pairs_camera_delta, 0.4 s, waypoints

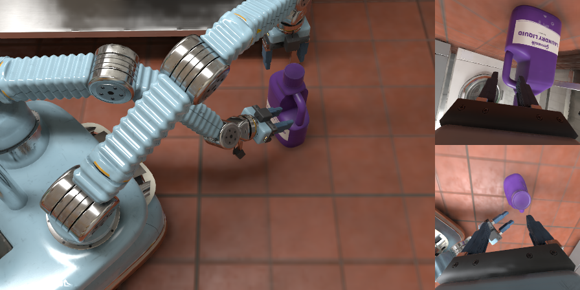R 167 -217 1234, 3 50 86, 97 -23 10, 78. L 180 -74 1355, 76 -20 62, -54 -72 44, 40. Camera 1341, -3 -50 -86

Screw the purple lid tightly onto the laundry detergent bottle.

R: position x=-5 y=+1 z=-9 rotation rx=+0.2 ry=-0.4 rz=-0.3 | L: position x=+0 y=+0 z=+1 rotation rx=-0.1 ry=+0.3 rz=+0.7
